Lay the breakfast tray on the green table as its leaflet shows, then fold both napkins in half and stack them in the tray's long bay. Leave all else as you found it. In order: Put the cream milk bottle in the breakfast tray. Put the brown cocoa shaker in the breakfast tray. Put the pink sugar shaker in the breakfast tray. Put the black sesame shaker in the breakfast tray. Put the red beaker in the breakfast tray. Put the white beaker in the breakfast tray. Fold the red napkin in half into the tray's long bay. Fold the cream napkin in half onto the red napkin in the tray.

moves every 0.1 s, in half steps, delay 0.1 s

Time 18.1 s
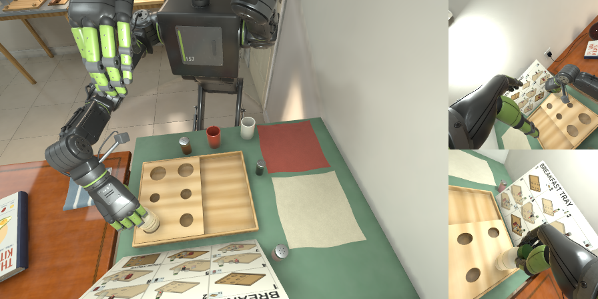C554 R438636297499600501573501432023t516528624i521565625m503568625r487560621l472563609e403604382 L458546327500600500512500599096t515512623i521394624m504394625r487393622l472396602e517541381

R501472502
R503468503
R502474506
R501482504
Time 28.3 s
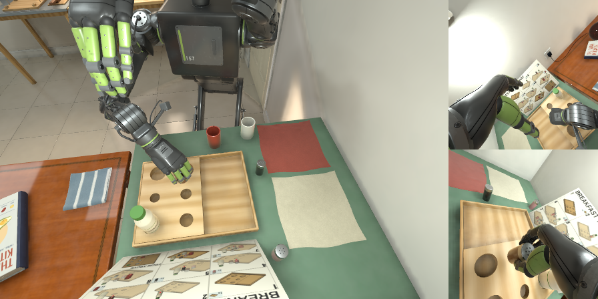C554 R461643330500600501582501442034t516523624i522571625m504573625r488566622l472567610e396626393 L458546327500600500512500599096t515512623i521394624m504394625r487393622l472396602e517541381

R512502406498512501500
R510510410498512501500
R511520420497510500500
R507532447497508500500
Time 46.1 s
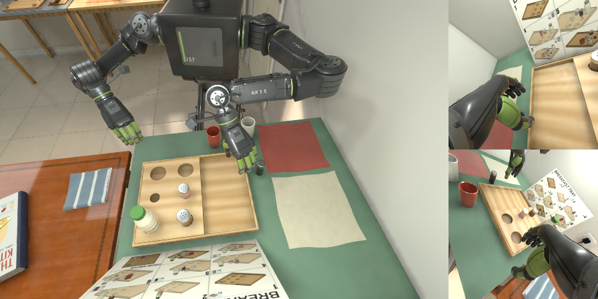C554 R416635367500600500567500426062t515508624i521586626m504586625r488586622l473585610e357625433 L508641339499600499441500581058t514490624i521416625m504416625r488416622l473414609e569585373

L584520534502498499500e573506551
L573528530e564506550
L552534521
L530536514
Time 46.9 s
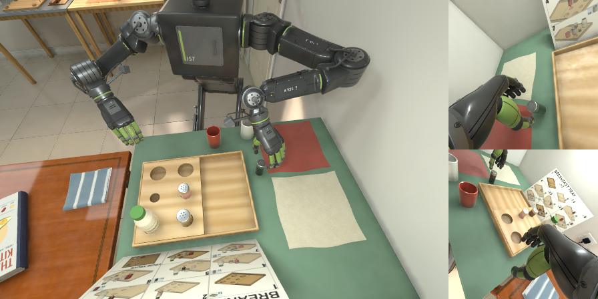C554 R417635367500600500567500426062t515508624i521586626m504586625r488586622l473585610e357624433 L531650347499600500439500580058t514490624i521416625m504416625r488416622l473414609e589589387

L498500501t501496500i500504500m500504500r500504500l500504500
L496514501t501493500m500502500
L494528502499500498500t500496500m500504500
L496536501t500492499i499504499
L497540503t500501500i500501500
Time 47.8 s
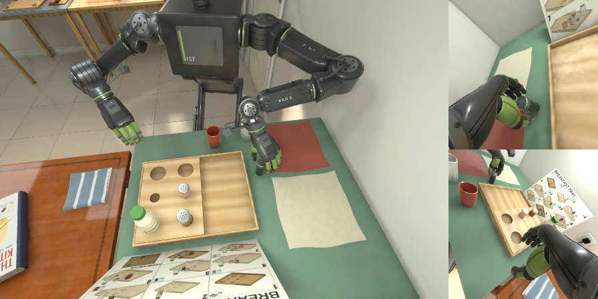C554 R417635367500600500567500426062t515508624i521586626m504586625r488586622l473585610e357624433 L530661347500600500439500579049t515485624i521421625m504421625r488420622l473418609e587595385

hold
Lt500495500i500505500m500505500r500505500l500506500
hold
Li500505500m500505500r500505500l500506500
Lt500496500i500505500m500505500r500505500l500505500
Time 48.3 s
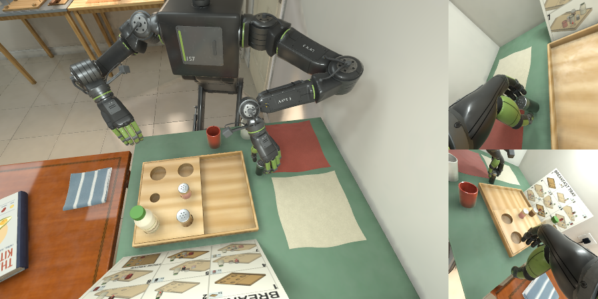C554 R417635367500600500567500426062t515508624i521586626m504586625r488586622l473585610e357624433 L530661347500600500439500580043t515482624i521424625m504424625r488424622l472423609e587595385

Lt500496500i500505500m500505500r500505500l500506500
Lt500496500i500505500m500505500r500505500l500505500
Lt500496500i500505500m500505500r500505500l500505500
Lt500496500i500505500m500505500r500505500l500505500
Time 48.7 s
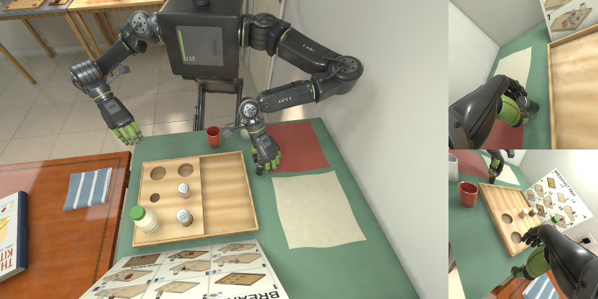C554 R417635367500600500567500426062t515508624i521586626m504586625r488586622l473585610e357624433 L530661347500600500439500580033t515478624i521430625m504430625r488429622l472429609e587595385

Lt500496500i500505500m500505500r500505500l500505500
Lt499500500i499500500m500506500r500505500l500505500
Lt500494499i499503499m500501499r500505500
Lt501483496i499508498m500503498
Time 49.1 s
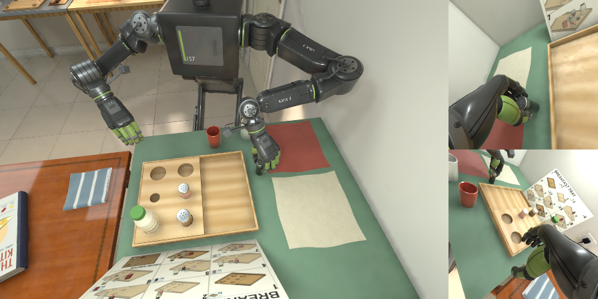C554 R417635367500600500567500426062t515508624i521586626m504586625r488586622l473585610e357624433 L530661347500600500439500580027t515476625i521434626m504435626r488435622l472435609e587595385

Lt502475493i500512497m500504498
Lt501482495i500510497m500505498
Lt501482495i500513497m500508498r500502500l500502500
Li499513496
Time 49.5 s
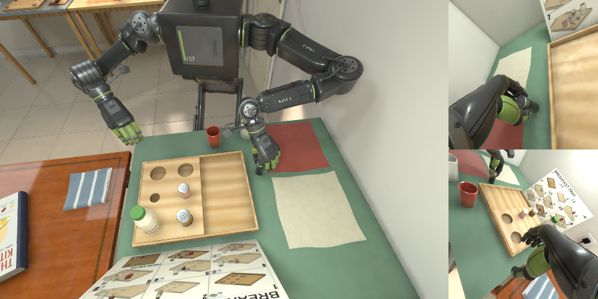C554 R417635367500600500567500426062t515508624i521586626m504586625r488586622l473585610e357624433 L530661347500600500439500580024t515473624i521433626m504433626r488439622l472437609e587595385

Lm501508497
Lt501481494i499513496
Lt501480494
L498494501500502500500t501479493
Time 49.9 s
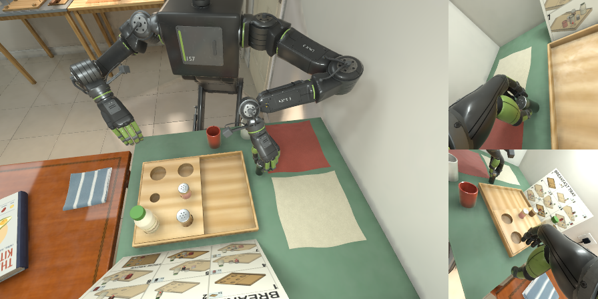C554 R417635367500600500567500426062t515508624i521586626m504586625r488586622l473585610e357624433 L530661347500600500439500580024t515474624i521434626m504434626r488441622l472439609e587595385

L494474500500514500500i499513496m500508497e505478503
L487452498500528500500t502478493i499514496e511470509
L475448495500534500500e508476506
L462456493500536500500e497480497
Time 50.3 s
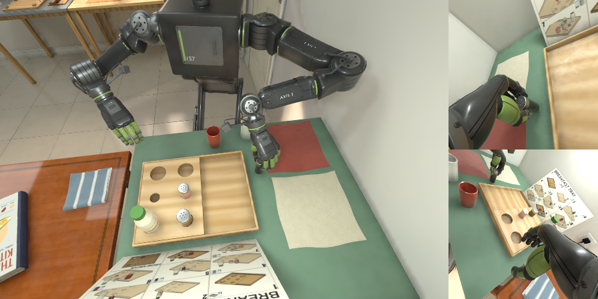C554 R417635367500600500567500426062t515508624i521586626m504586625r488586622l473585610e357624433 L528656347500600500448500586024t515473624i521434626m504434626r488441622l472439609e588591386

L453460488500536500500t502477493m501509497
L449464486498536501500t502475492i499516495
L447468487498536501500
L446470486500536500500
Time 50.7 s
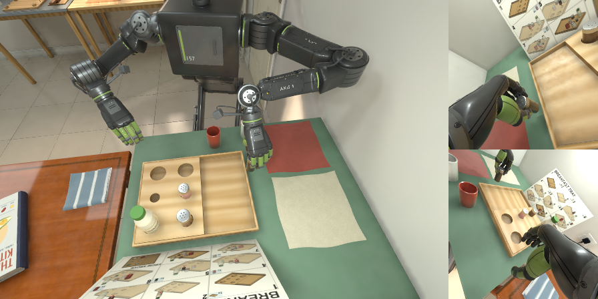C554 R416635367500600500567500426062t515508624i521586626m504586625r488586622l473585610e357624433 L519648344500600500473500596024t515473624i521434626m504434626r488441622l472439609e586587385

L446472486501536502500
L446474486500536503500
L444476487498534501500e477484483
L443478486500534500500e476482481
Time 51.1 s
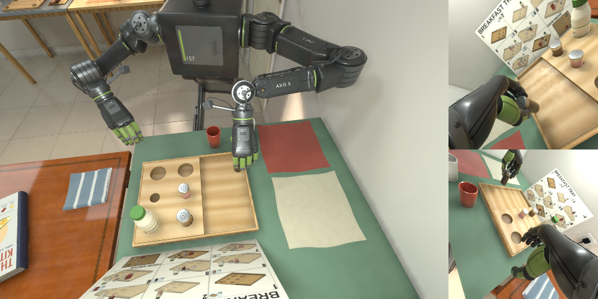C554 R416635367500600500567500426062t515508624i521586626m504586625r488586622l473585610e357624433 L507642340500600500500500600024t515473624i521434626m504434626r488441622l472439609e582585381

L443478486500536500500e470488481
L443480486498536501500e472492482
L443482486498536501500
L443484486498536501500
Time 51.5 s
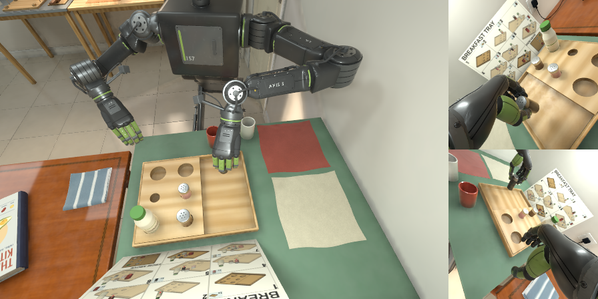C554 R416635367500600500567500426062t515508624i521586626m504586625r488586622l473585610e357624433 L494638337500600500527500596024t515473624i521434626m504434626r488441622l472439609e576582377

L442486484498534501500
L442488484500534500500
L443490486501536502500
L443490486500536503500
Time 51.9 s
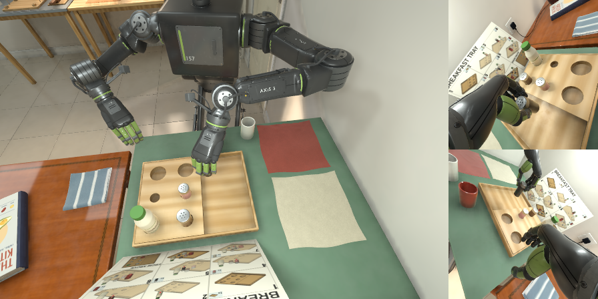C554 R416635367500600500567500426062t515508624i521586626m504586625r488586622l473585610e357624433 L481635333501600500551499586024t515473624i521434626m504434626r488441622l472439609e568581372

L442492484498536501500e459498483
L442496484498536501500
L442498484498534501500
L443502486498534501500
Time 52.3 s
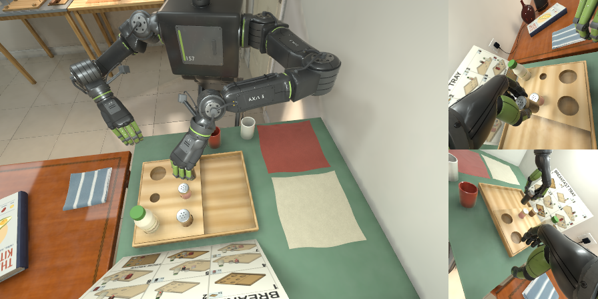C554 R416635367500600500567500426062t515508624i521586626m504586625r488586622l473585610e357624433 L468634329500600500573500568024t515473624i521434626m504434626r488441622l472439609e559581368

L442502484498536501500
L442506484498536501500
L443510486498536501500
L446514486498536501500
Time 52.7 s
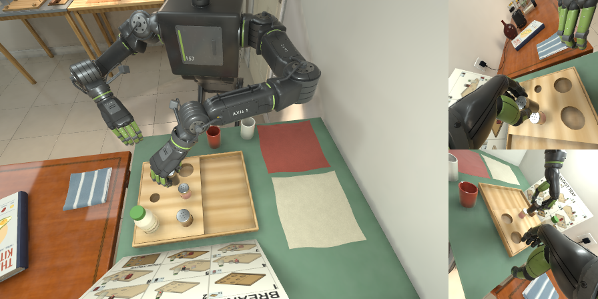C554 R416635367500600500567500426062t515508624i521586626m504586625r488586622l473585610e357624433 L455636325500600500588500547024t515473624i521434626m504434626r488441622l472439609e546585365

L446518486498536501500
L449524486500534500500
L453532485498534501500
L460538487497536500500
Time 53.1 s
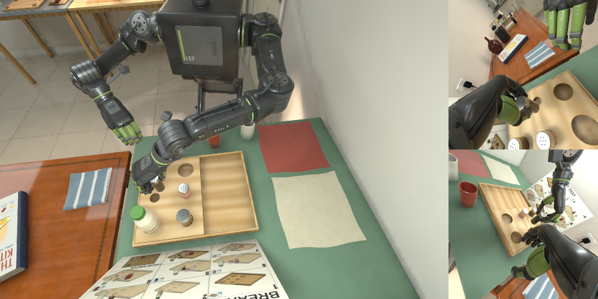C554 R416635367500600500567500426062t515508624i521586626m504586625r488586622l473585610e357624433 L442640322500600501598500522024t515473624i521434626m504434626r488441622l472439609e530592364

L472542492497534500500
L485538497498528501500
L497524500498516501500
L501506502
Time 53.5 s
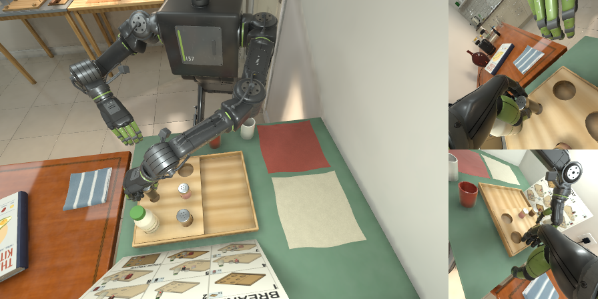C554 R416635367500600500567500426062t515508624i521586626m504586625r488586622l473585610e357624433 L435649320500600501600500497024t515473624i521434626m504434626r488441622l472439609e514599367

Lt502476492m500510496
hold
hold
L504500502
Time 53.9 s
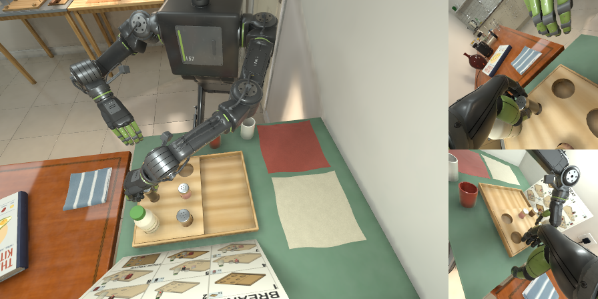C554 R416635367500600500568500426062t515508624i521586626m504586625r488586622l473585610e357624433 L435651319500600500600500495024t515473624i521434626m503434626r488441622l472439609e513599367

L507506502
L507508502
L504508502
L503508503
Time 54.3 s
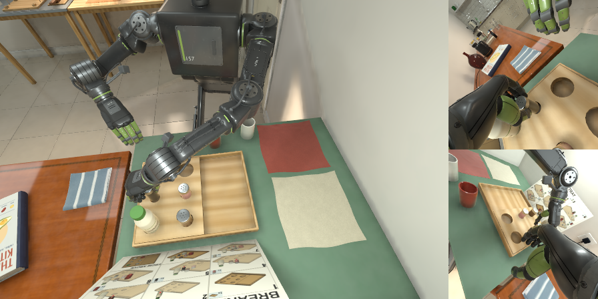C554 R416635367500600500567500426062t515508624i521586626m504586625r488586622l473585610e357624433 L436652319500600500600500495024t515473624i521434626m503434626r488441622l472439609e513600367

L503508503
L501508502
L501508502
L503508503
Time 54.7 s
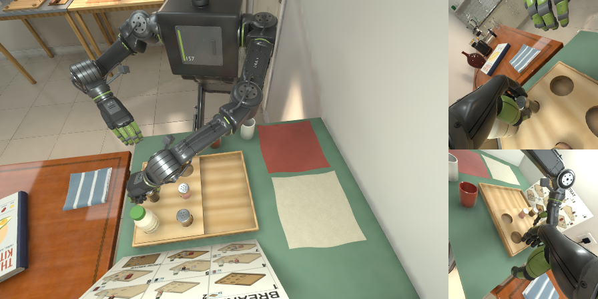C554 R416635367500600500567500426062t515508624i521586626m504586625r488586622l473585610e357624433 L436655319500600500600500495024t515473624i521434626m503434626r488441622l472439609e513601367

L503508503
L503508503t501476492i500516495
L503508503
L501508502
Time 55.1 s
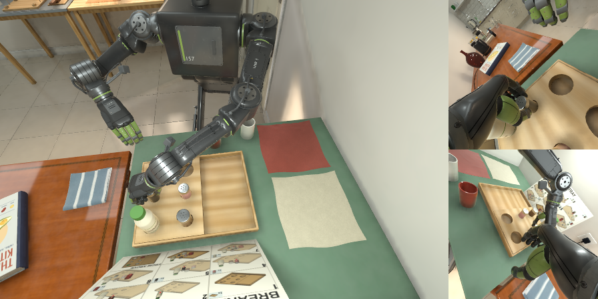C554 R416635367500600500567500426062t515508624i521586626m504586625r488586622l473585610e357624433 L436657320500600500600500495024t515473624i521434626m503434626r488441622l472439609e513603368

L501510502
L503510503
L504506502
L504502502
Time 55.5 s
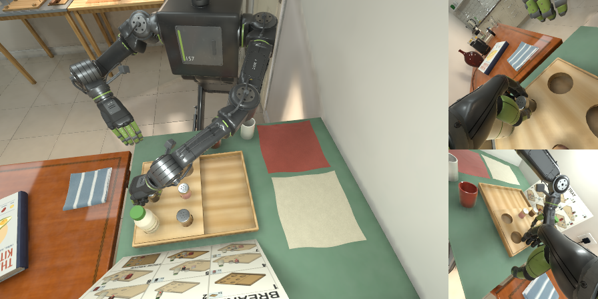C554 R416635367500600500567500426062t515508624i521586626m504586625r488586622l473585610e357624433 L436659319500600500600500495024t515473624i522434626m503434626r488441622l472439609e512604368

hold
hold
L501498502
hold
hold
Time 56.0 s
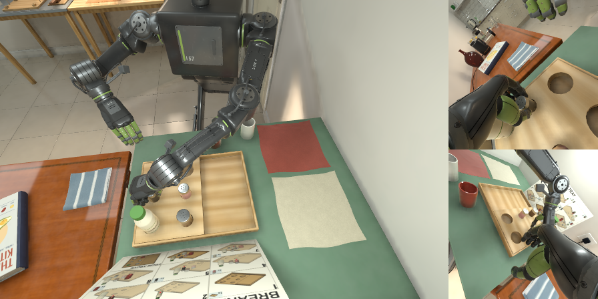C554 R416635367500600500567500426062t515508624i521586626m504586625r488586622l473585610e357624433 L436659319500600500600500495024t515473624i522434626m503434626r488441622l472439609e512604368

hold
hold
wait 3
R528500508500496500500t500495500i500505500m500504500r500505500l499507498 L503500503500498500500t502481495i499512497m501508497
R556500513500490500500t500489500i500511500m500511500r500511500l500509497 L504502502500496500500t501493499i499505499m500503499
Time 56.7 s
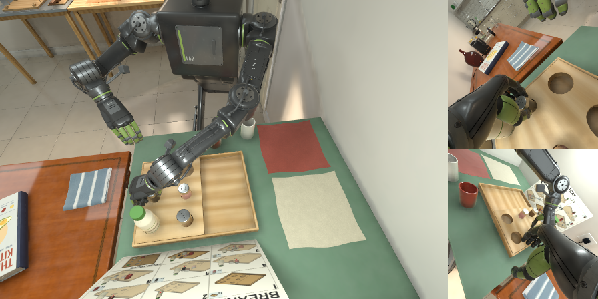C554 R417635367500600500568500426062t515508624i521586626m504586625r487586622l473585610e357624433 L435659319500600500600500495024t515473624i522434626m503434626r488441622l472439609e511604368

R580500516500488500500m500510500 L504502502500494500500t500501500i500499500m500499500r500499500l500499500
R592500519500486500500l499507497 L504498502500492500500t500503500i500497500m500497500r500497500l500497500
R598498522500484500500 L504474502500490500500t500504500i500495500m500495500r500494500l500494500
R599498523500484500500 L507444505500490500500t500514499i500485499m500487499r500484500l498481501
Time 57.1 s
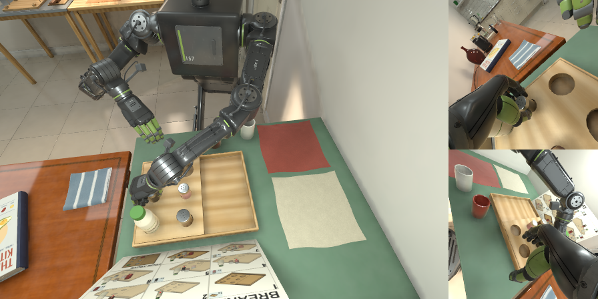C554 R434636371500600500575500434083t515498624i521596626m504596626r487596622l473595607e364628424 L436659319500600500600500500029t514476624i522432626m503432626r488439622l472437609e513604368

R597500525500484500500 L522420510500486500500t500512500i500487500m500487500l500482500
R597500525500484500500 L541412517500484500500t500508500i500492500m501491500r500488500l500486500
R599502523500484500500 L555412521500482500500m501498500r500492500l502495499e587452488
R598506522500482500500 L559416526500482500500i499501500e584448494
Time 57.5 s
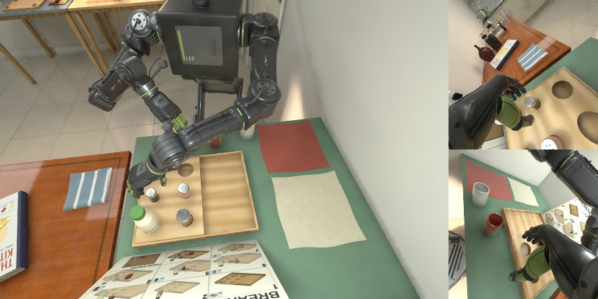C554 R455636376500600500582500443084t515497624i521596626m504596626r487596622l473595607e376631411 L442643322500600500599500511053t514487624i522419626m504419626r488423622l472418610e525598365

R596510520499482498500 L562418526500482500500t501499500e578450499
R595516522499484498500 L563420528502482499500
R589524521500486500500 L565420526503482500500
R578530518500486500500 L565420526503482500500
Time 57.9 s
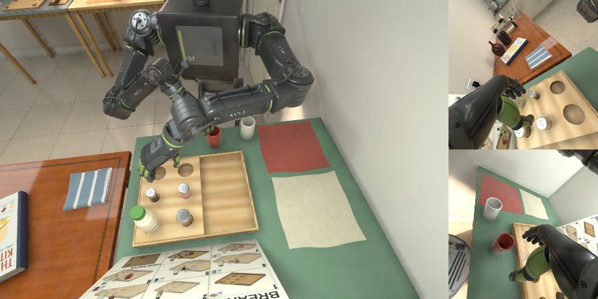C554 R476639380500600500589500454084t515497624i521596626m504596626r487596622l473595607e392634401 L455625327500600500597500525052t515487624i521420626m504420625r488419622l473418609e543587364

R554536514499488498500 L566424528502482499500
R529536509499492498500 L566424528502484499500
R510522505 L566424528500484500500e559458526
R500506503500498500500 L566424528500482500500
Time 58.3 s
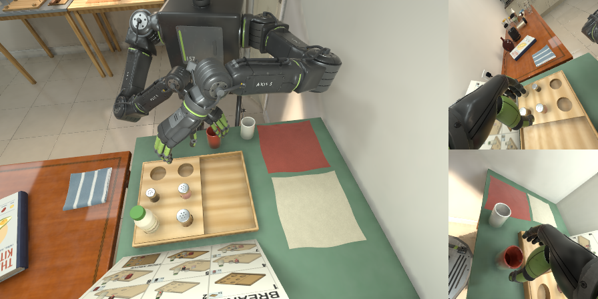C554 R487647383500600500592500461084t515497624i521596626m504596625r487596622l473595607e401638400 L470609333500600500593500538052t515487624i521420626m504420625r488419622l473418609e558578369

R498498501 L566424528502482499500
L563428528502482499500
L555436524502486499500
L542448519502488499500
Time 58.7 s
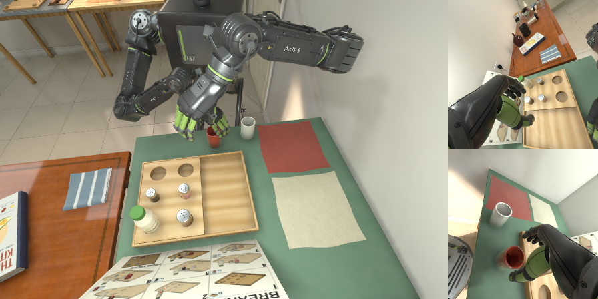C554 R487647382500600500592500461084t515497624i521596626m504596625r487596622l473595607e401638401 L484593338500600500586500550052t515487624i521420626m504420625r488419622l473418609e570570375

L522468510
hold
L497498503
hold
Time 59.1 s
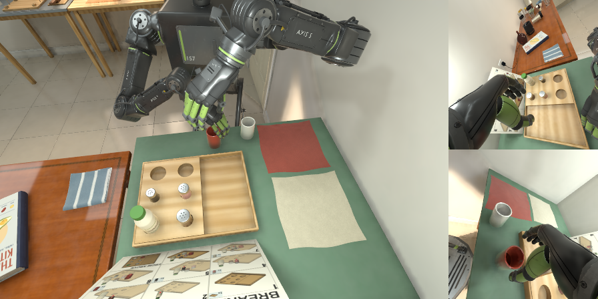C554 R487647382500600500592500461084t515497624i521596626m504596625r487596622l473595607e401638401 L488588340500600500584500554052t515487624i521420626m504420625r488419622l473418609e574568378

R498500504t500504500i500496500m500496500r500496500l500499500
R495514510499500498500
R492530515t500502500i500501500m501500500
R492544512t500508501i500498500m500498500l499503499
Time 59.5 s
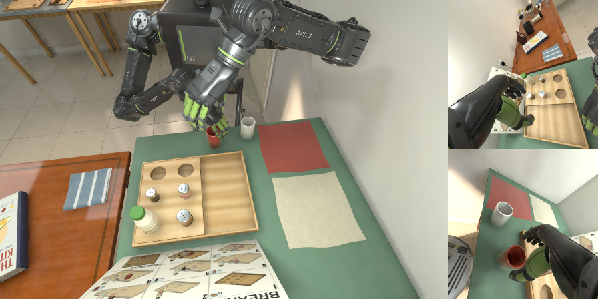C554 R486650383500600500592500461077t515501624i521593626m504593625r488593622l473591609e400639402 L488588340500600501584500554052t515487624i521420626m504420625r488419622l473418609e573568378

R495548507t500501500i500499500m500499500
R497542503
R497528503
R500512503t500498500
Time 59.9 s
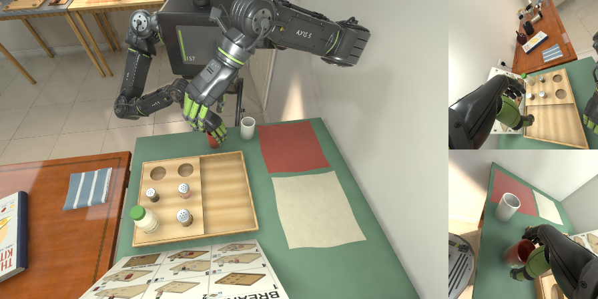C554 R485659384500600500592500461075t515503624i521592626m504592626r488593622l472594607e396644408 L488588340500600501584500554052t515487624i521420626m504420625r488419622l473418609e573568378

R500504503
hold
R498498501
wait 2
Rt500504500i500497500m500495500r500496500l500495502
hold
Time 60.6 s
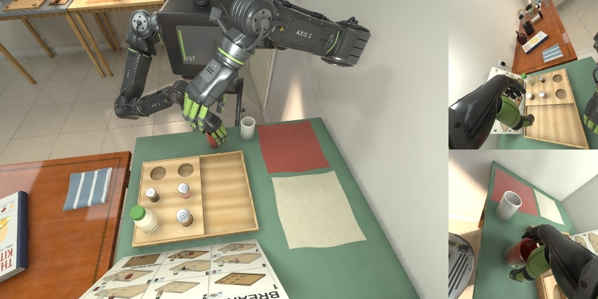C554 R485660385500600500592500461076t515501625i521592626m504592626r488593622l472594607e396644409 L488588340500600501584500554052t515487624i521420626m504420625r488419622l473418609e573568378

Rt500504500i500497500m500495500
Rt500504500i500497500m500495500r500496500l500495500
Rt500504500i500497500m500495500r500496500
Rt500504500i500497500m500495500r500496500l500497500
